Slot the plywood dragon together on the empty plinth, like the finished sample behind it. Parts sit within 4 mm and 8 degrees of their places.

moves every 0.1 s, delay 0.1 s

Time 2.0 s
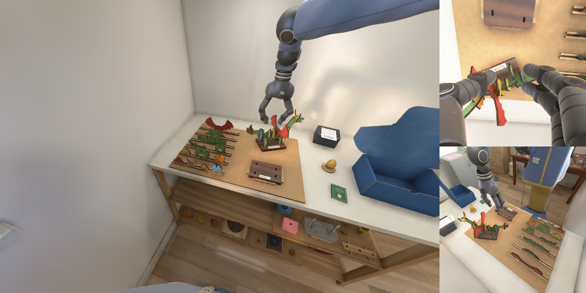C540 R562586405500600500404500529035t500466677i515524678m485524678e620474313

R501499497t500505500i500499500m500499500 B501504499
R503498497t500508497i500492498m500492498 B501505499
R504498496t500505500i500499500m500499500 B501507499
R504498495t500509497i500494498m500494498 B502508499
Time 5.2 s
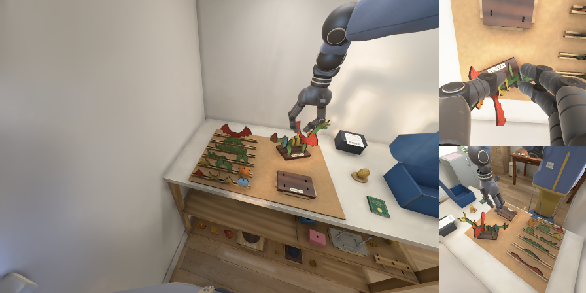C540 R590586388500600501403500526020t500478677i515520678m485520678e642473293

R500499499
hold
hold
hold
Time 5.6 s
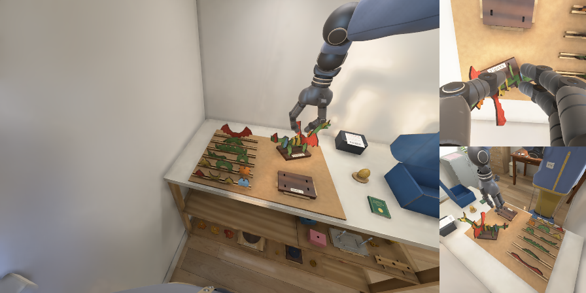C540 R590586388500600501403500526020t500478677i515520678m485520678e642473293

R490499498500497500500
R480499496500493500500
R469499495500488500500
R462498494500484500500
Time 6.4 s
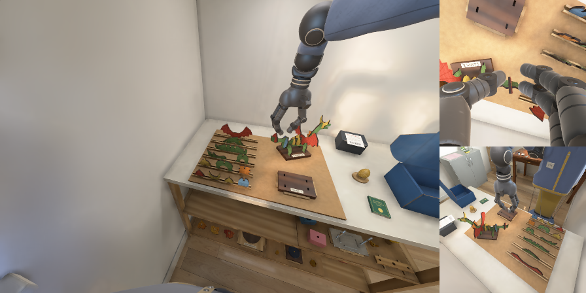C540 R566586384500600501400501490020t500478677i515520678m485520678e631469299

R455497492500481501500e479494512
R455496493500481501500e478494512
R455497493500480500500
R456497492500480500500
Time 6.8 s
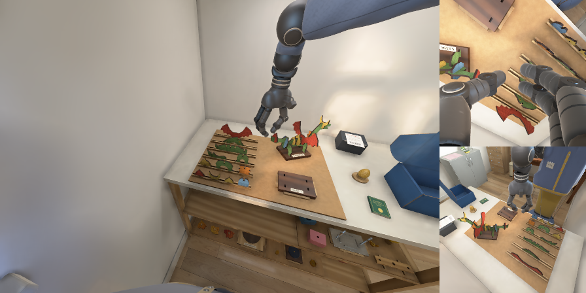C540 R548585381500600501407500463020t500478677i515520678m485520678e621465304

R456497492500481501500
R456498493500481501500e475495511
R455500493500481500500e471495512
R455502493500481500500e471497513
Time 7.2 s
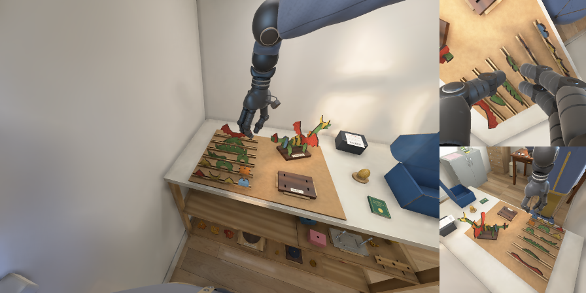C540 R530585378500600501421500438020t500478677i515520678m485520678e609462308

R457507493500481501500e473501514
R459512494500481501500
R464521494500481500500
R469528495500481500500
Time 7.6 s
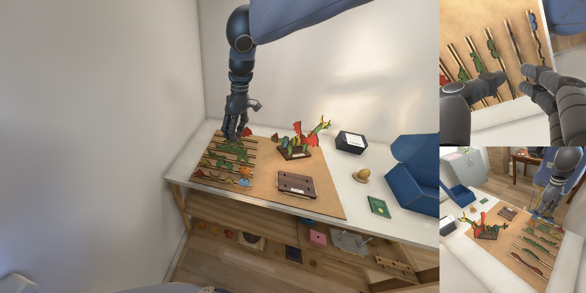C540 R513590376500600500441500419020t500478677i515520678m485520678e597463315

R478535496499481501500
R485538497500481501500e487516519
R492537498500483500500
R495531499500487500500
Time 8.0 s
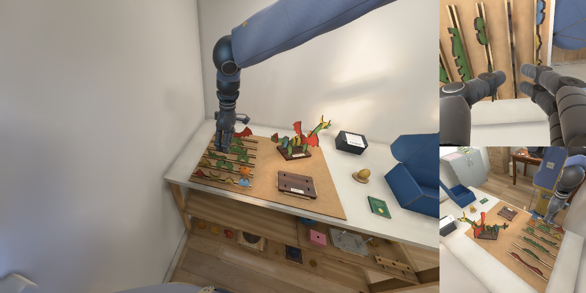C540 R507604374500600500462500407020t500478677i515520678m485520678e592467320

R497525499500492500500
R499518499501496500500
R499508499
R499502499
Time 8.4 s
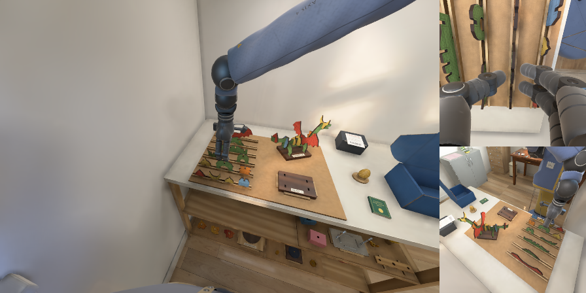C540 R506614374500600500472500404020t500478677i515520678m485520678e589473326

hold
hold
R499505500500500501500
R498511499
R498519499e499512509
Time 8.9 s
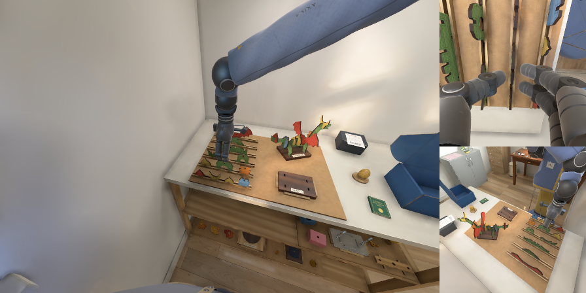C540 R506616374500600500472500404020t500478677i515520678m485520678e590475327

R498522500e497513510
R498522499e499514510
R499518499e500513509
R499513499e500510507
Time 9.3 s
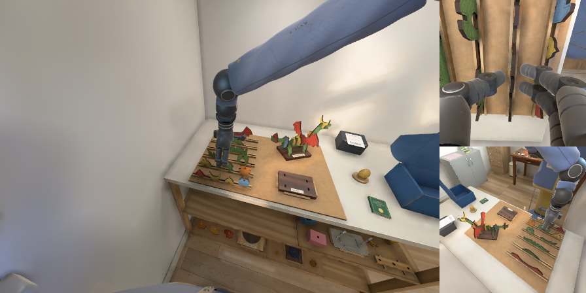C540 R506625374499600500472500404020t500478677i515520678m485520678e589479331

R499509499e500508505
Re501505503
hold
hold
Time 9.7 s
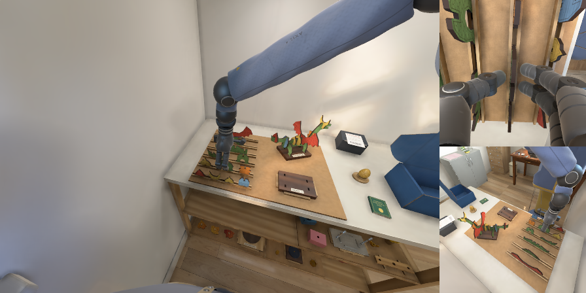C540 R506628374499600500472500404020t500478677i515520678m485520678e589481332

hold
Rt500505500i500496500m500496500
hold
Rt500505500i500496500m500496500
Rt500505500i500496500m500496500
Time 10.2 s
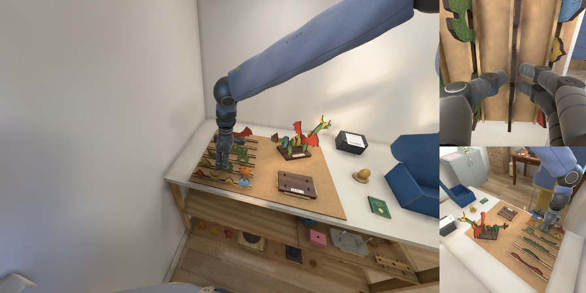C540 R506628374499600500472500404013t500482677i515517678m485517678e589481332

Rt500505500i500496500m500496500
Rt500505500i500496500m500496500
Rt500505500i500495500m500495500
Rt500501500i500499500m500499500
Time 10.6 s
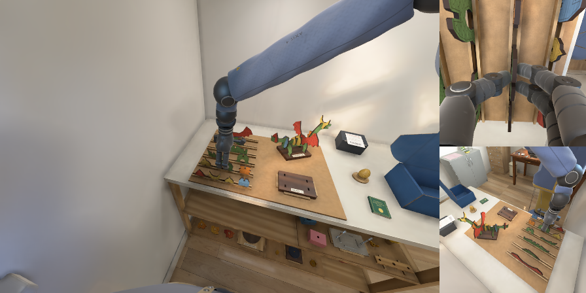C540 R506628374499600500472500404004t500487677i515514678m485514678e589481332

Rt500511495i500492497m500492497
Rt500522488i500484492m500484492
Rt500529482i500478488m500477488
R498490499t500528483i500478489m500478489
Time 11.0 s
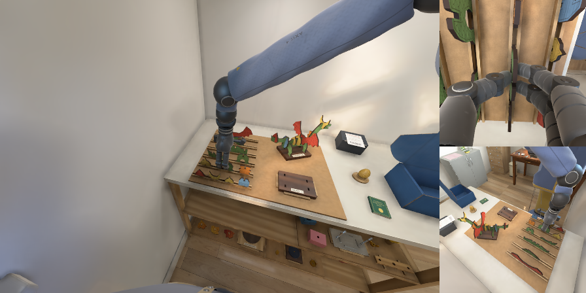C540 R506628374499600500472500404001t500489676i515512678m485512678e589481332

R499480499500501500500t500528484m500478489
R500468499501505500500
R502461498502510499500e507479483
R506460497503515499500e508478481
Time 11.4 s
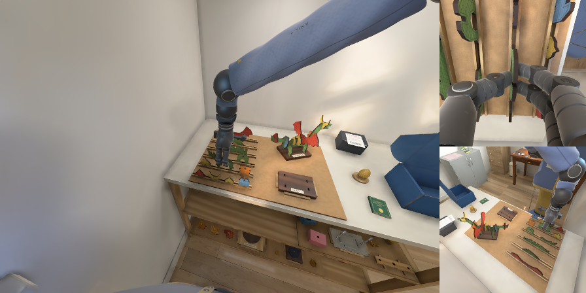C540 R506619374499600501468501405000t500490676i515512677m485512677e591475326

R511464495503518498500e511481482
R517469494503519498500e515485483
R522473494503519498500e517486483
R526479492502519498500e518489484
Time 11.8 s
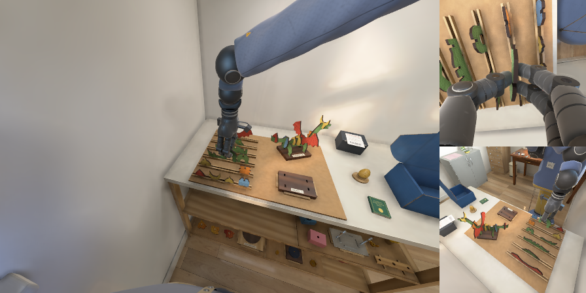C540 R512605373502600506445506417000t500490676i515512677m485512677e597467319

R529483491502519497500
R531489490502519497500
R532493490502518497500
R534496490502519496500e516497489
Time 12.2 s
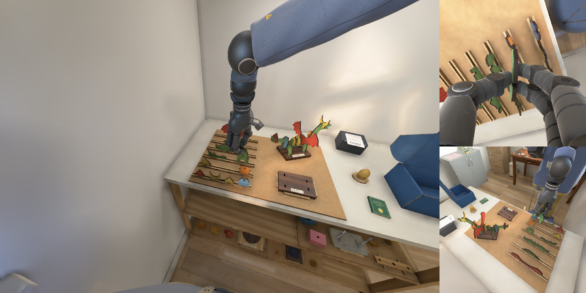C540 R525599369507599508424510435000t500490676i515512677m485512677e606464312

R534499490501519496500e513497490
R533502491501519496500
R532505491501519496500
R532506491501519496500
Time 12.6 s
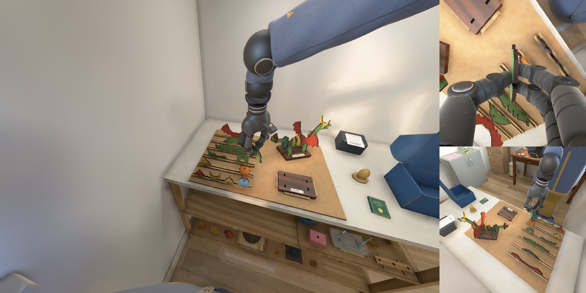C540 R540600366513599507410515458000t500490676i515512677m485512677e612464308

R532508491501519496500e512505497
R532511490501519495500e510505498
R531512491500519495500e510508501
R530514492500519496500e511511503
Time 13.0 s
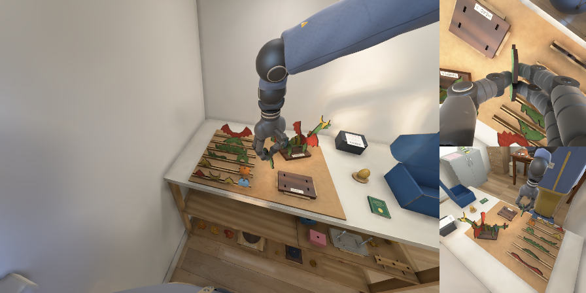C540 R554604362520598504403520485000t500490676i515512677m485512677e617466307

R529516493500518496500
R527519492500518495500
R524522493499518496500
R518523495499517496500
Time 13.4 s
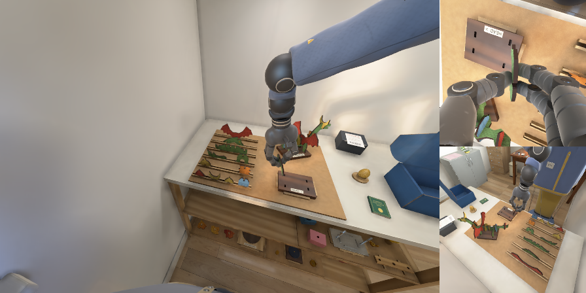C540 R565610359525597499403525508000t500490676i515512677m485512677e621470308

R513522496499514497500e502516513
R506520497500508498500
R502515498500503499500
R499508499
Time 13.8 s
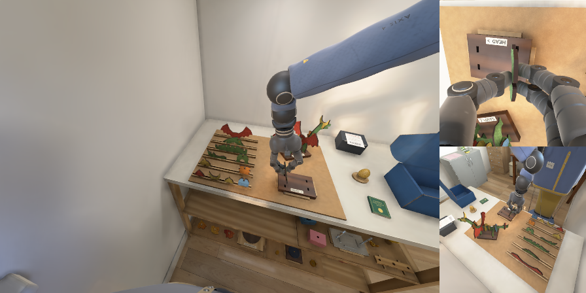C540 R572621358527596492408529526000t500490676i515512677m485512677e622477314

hold
hold
hold
R499499499t500527485i500477489m500477489
hold
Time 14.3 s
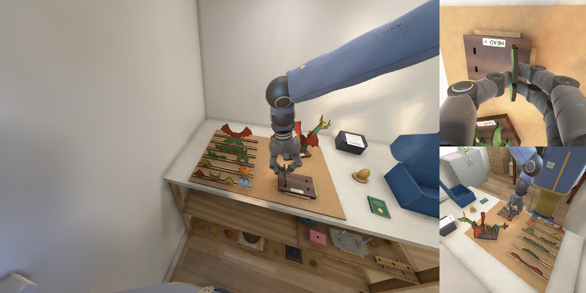C540 R572622358528596492408529527000t500490676i515512677m485512677e622478314

R500501499501500502500
R500503498503500505500
R501504497503500505500
R500504498
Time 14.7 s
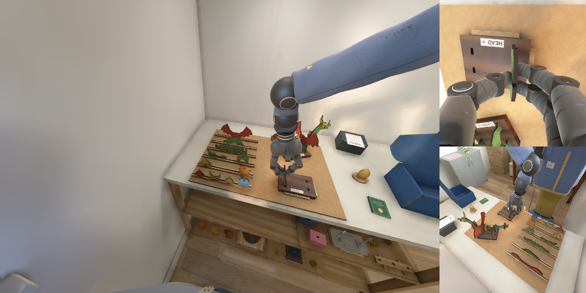C540 R572624357524597494407524527000t500490676i515512677m485512677e626479313

R497503500
R494502501
R496500500501500503500
R501499499502500508500
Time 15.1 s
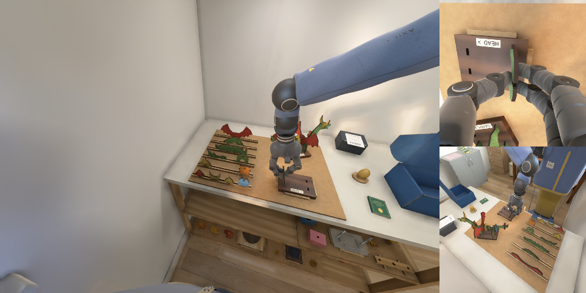C540 R571625358521598495406522527000t500490676i515512677m485512677e629481312

R506498497504500512500
R507498497504500513500e546513468
R506499497504500513500
R505500498503500511500
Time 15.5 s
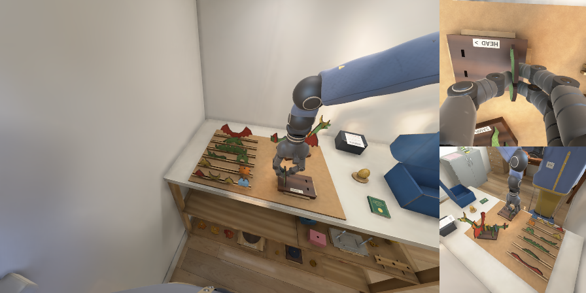C540 R573625357507600500404506528000t500490676i515512677m485512677e642484304

R505501497503500510500
R504502498502500507500
R502503498501500504500
R500503499
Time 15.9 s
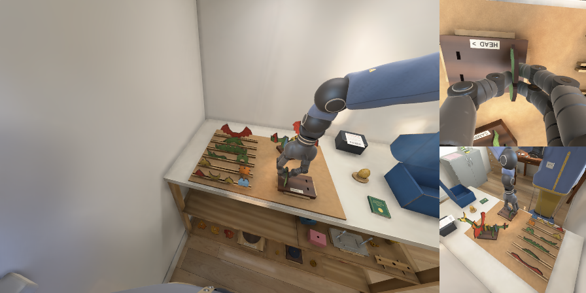C540 R575626357494600503404493528000t500490676i515512677m485512677e656491293

R499503500
R499502500
hold
hold
R499499499
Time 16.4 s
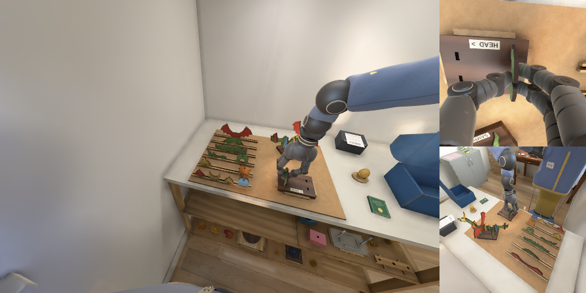C540 R575627357494600503404493528000t500490676i515512677m485512677e657492293

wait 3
Rt500520490i500483492m500482492
Rt500507497i500494498m500494498
R499499500t500499500i500501500m500501500
Rt500498500i500502500m500502500
Rt500497500i500503500m500503500
Rt500497500i500504500m500504500
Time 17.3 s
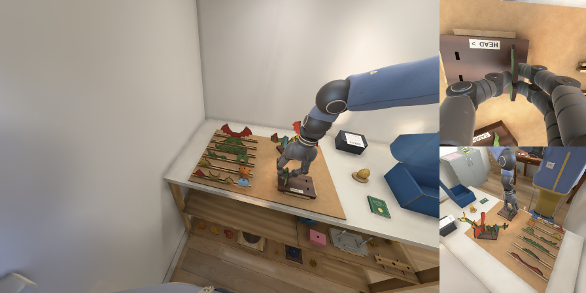C540 R575627357494600503404493528005t500487676i515514678m485514678e657492293

Rt500497500
Rt500496500i500501500m500501500
hold
Rt500497500i500501500m500501500
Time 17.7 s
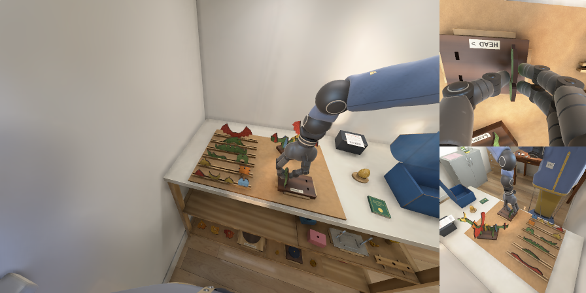C540 R575627357494600503404493528012t500483676i515517678m485517678e657492293

Rm500501500
hold
hold
R499491499
R500482499500499500500
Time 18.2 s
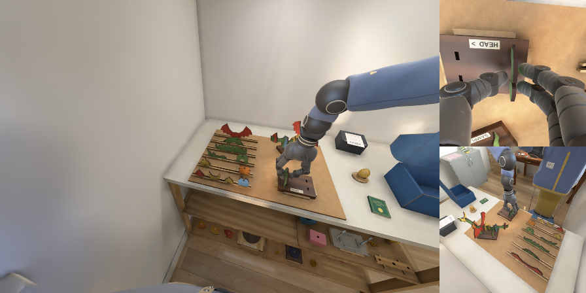C540 R575627357494600503404493528015t500481676i515518678m485518678e657491293

R498473500501494500500
R495468502500489499500e495482491
R489469506500485499500e488480498
R485474509500482499500e484482504
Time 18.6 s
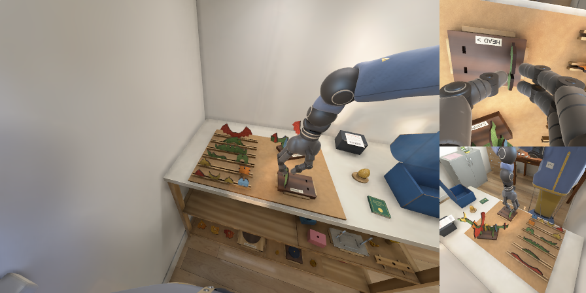C540 R574616357494600503402493517015t500481676i515518678m485518678e654484290

R482479511499481499500e483486509
R481481512500481500500e482488510
R478482513500481500500
R477484513500482499500
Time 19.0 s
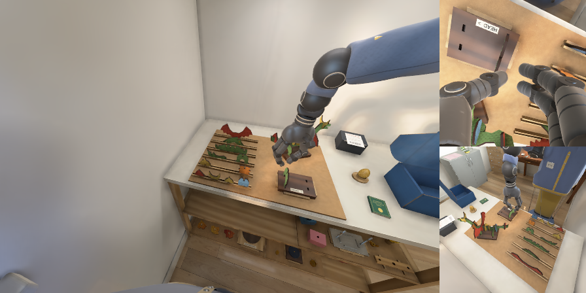C540 R567608362494600501401494490015t500481676i515518678m485518678e646478293

R476486513500482499500
R476487514500481500500
R476488514501481500500e476490513
R476490514501481499500
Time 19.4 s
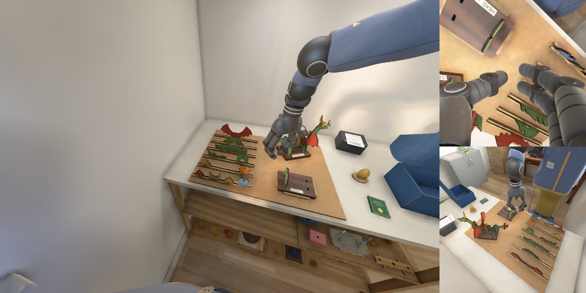C540 R558602368495600499407495464015t500481676i515518678m485518678e636473299

R475492514501481499500
R475494515500482500500
R475496515500482500500
R474497515501481500500e472495516
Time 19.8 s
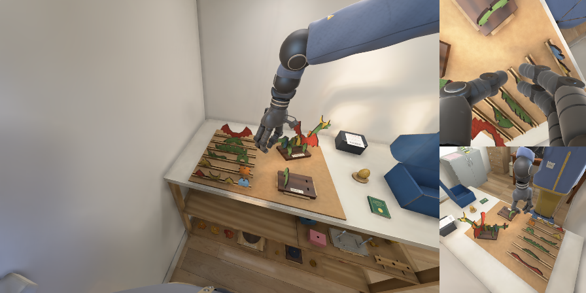C540 R548599374496600498420496440015t500481676i515518678m485518678e625470306

R474500514501481499500
R474502515501482499500
R475507514501482500500
R477511513501481500500
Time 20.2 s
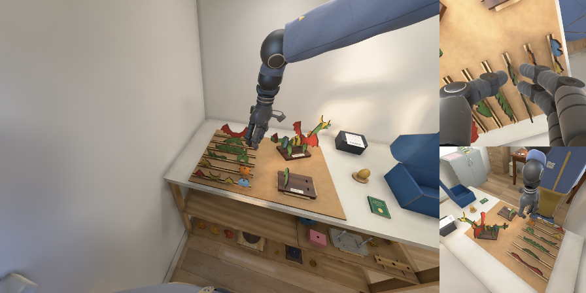C540 R538600381498600498439497421015t500481676i515518678m485518678e613469313

R481516511501481500500
R484520509501482500500e480507515
R489521505501484500500
R493519502501487500500
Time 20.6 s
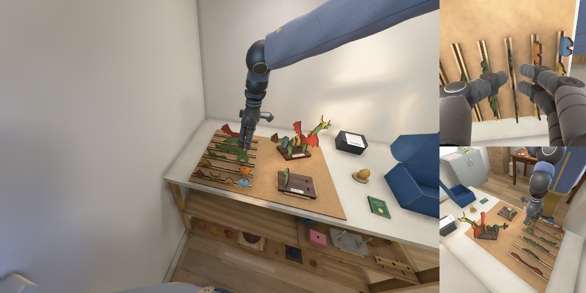C540 R530608385498600498462498407015t500481676i515518678m485518678e604471319

R497517501501492500500
R498514500501496500500
R498508499
hold
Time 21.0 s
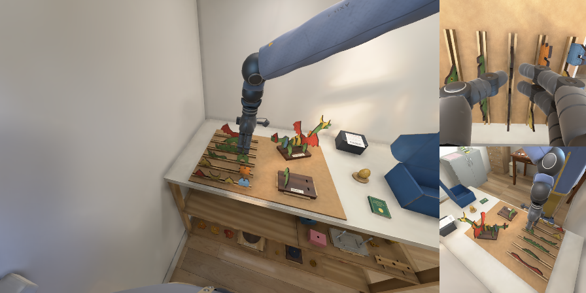C540 R529615385499600499473498404015t500481676i515518678m485518678e603474321

R499499499
hold
Rt500497500i500502500m500503500
R499504500
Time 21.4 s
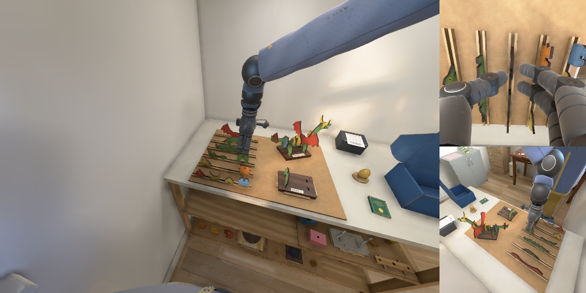C540 R529615385499600499472499404015t500481676i515518678m485518678e603474321

R499511500i500502500m500502500
R499517500
R499520500
R499520500e497512510
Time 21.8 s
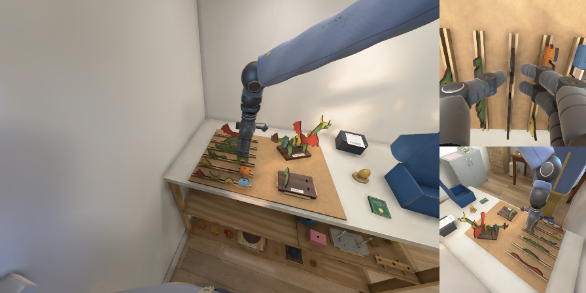C540 R530620386499600499472499404020t500478676i515520678m485520678e603477324

R499518499
R498512499
R498508499
R499503499
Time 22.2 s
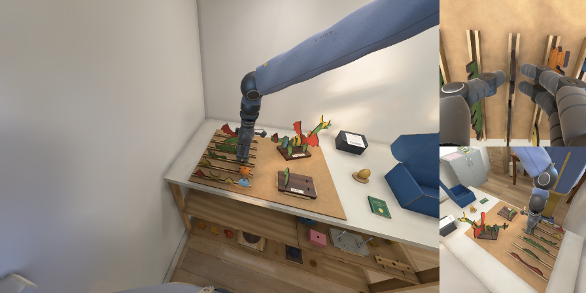C540 R529628386499600499472499404020t500478676i515520678m485520678e602481327

hold
R499499499
hold
Rt500504500i500496500m500496500
Rm500495500
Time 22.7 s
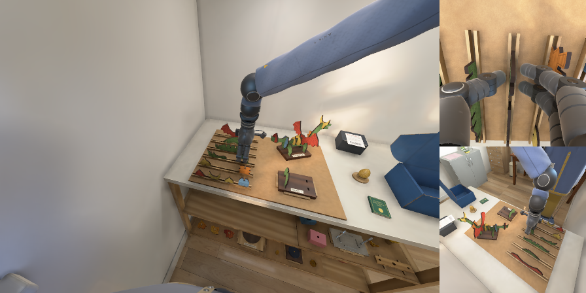C540 R529628386499600499472499404019t500479676i515520678m485520678e603481327

Rt500504500i500495500m500495500
Rt500504500i500495500m500495500
Rt500504500i500495500m500495500
Rt500504500i500495500m500495500
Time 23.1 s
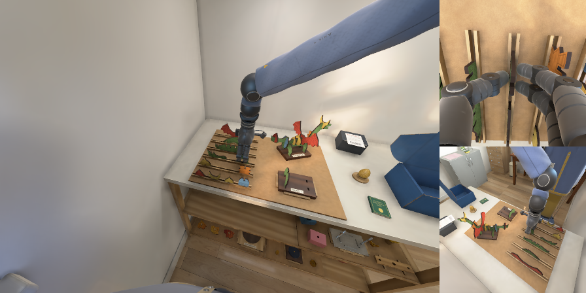C540 R529628386499600499472499404008t500484676i515514678m485514678e603481327

Rt500504500i500495500m500495500
Rt500499500i500495500m500495500
Rt500510496i500493497m500492497
Rt500521489i500485492m500485492
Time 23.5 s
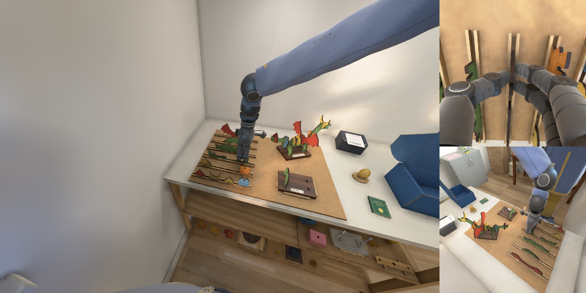C540 R529628386499600499472499404002t500485677i515510678m485510679e603481327

R499498500t500530483i500480489m500479488
R499489500
R499479499500501499500i500479490m500479489
R500467498501505499500t500528485
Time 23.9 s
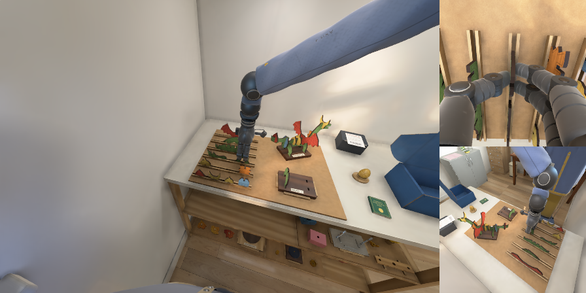C540 R529624385499600499472499404000t500487675i515509677m485509677e603479325

R502460497502510499500e506480483
R507459495503515499500e510479480
R511463491503518499500e513482479
R517469488503519498500
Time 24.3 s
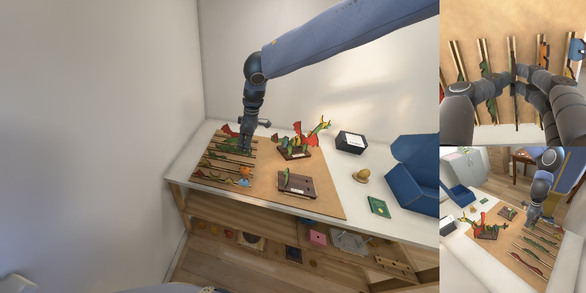C540 R533609384500600503454503411000t500488675i515509677m485509677e607470317

R523474486503519498500
R526479484503519497500
R529484482502519497500
R530489482502519497500e519493481
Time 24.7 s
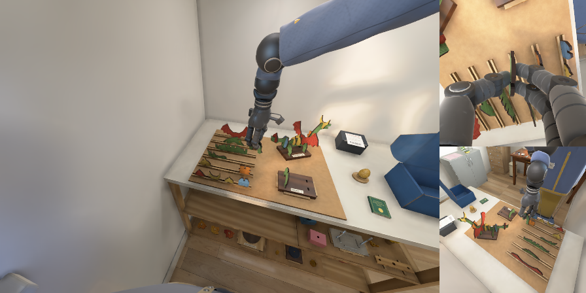C540 R544600378505600507431508428000t500488675i515509677m485509677e616466308

R531493482502519497500e518494482
R532497481502519496500e517497485
R532499481502519496500e518500486
R532502481501518496500e517501488
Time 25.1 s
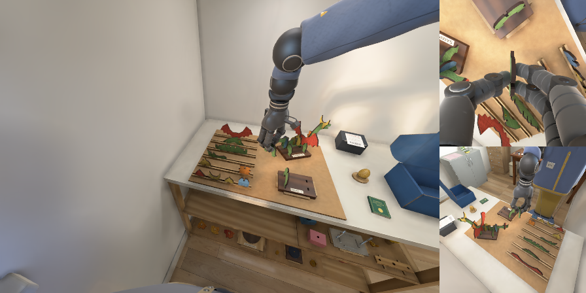C540 R556598371510599508416513447000t500488675i515509677m485509677e622464302

R532504481501519496500e515502490
R531507482501519496500e514504492
R530509482501519496500e514505493
R530510482500519496500e513506495
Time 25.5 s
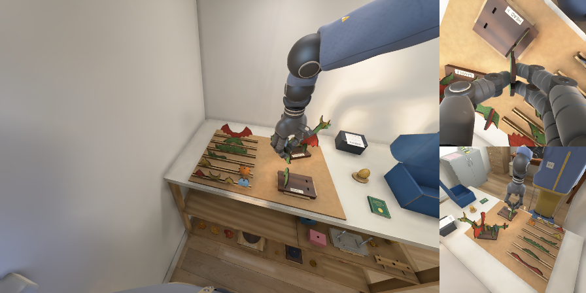C540 R571602363517598506405518475000t500488675i515509677m485509677e630465296

R530511482500519495500
R529514483500519495500
R528516484500519495500
R527519485499519496500e511513504
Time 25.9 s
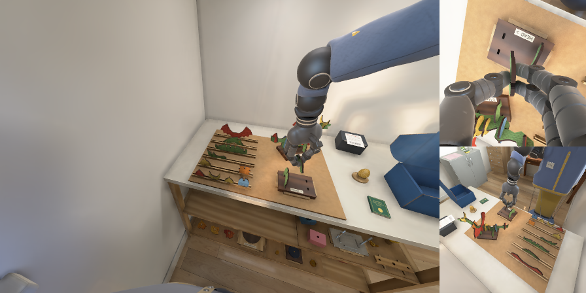C540 R585608356524597501403524502000t500488675i515509677m485509677e635468295

R525521486499518496500e509514506
R519523489499516496500e506515510
R513524491500513497500e504517512
R506520495500508498500
